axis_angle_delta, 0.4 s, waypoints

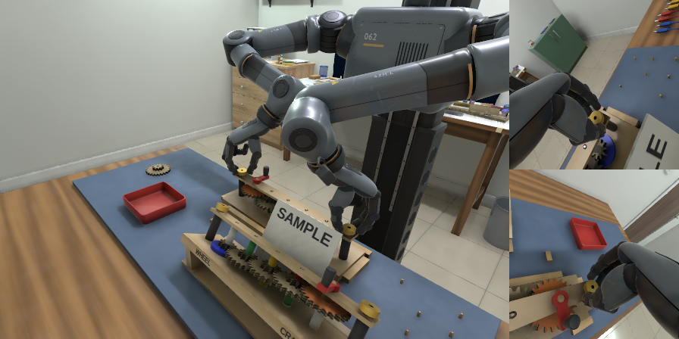R 503 -158 910, 0 0 -100, 69 -72 0, 21, tips 17 28 124, 25 66 125, 6 65 125, -13 40 66. L 505 156 910, 1 0 -100, 84 -54 1, 23, tips 17 -27 123, 25 -67 125, 6 -66 124, -13 -40 66. Camera 958 362 1260, -62 -64 -45, -73 68 3

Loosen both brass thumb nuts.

right position: 0.0 0.0 0.0; rotation: 0.00 0.00 1.00 34.2; gripper: 0.3; thumb: 0.1 1.5 -0.4; index: -0.1 -0.8 -0.2; middle: 0.0 -0.7 -0.3; ring: 0.0 0.0 -0.3
left position: 0.0 0.0 0.0; rotation: -0.01 0.00 1.00 34.6; gripper: 0.4; thumb: 0.1 -1.5 -0.4; index: -0.1 0.8 -0.3; middle: 0.0 0.9 -0.2; ring: 0.0 0.0 -0.3
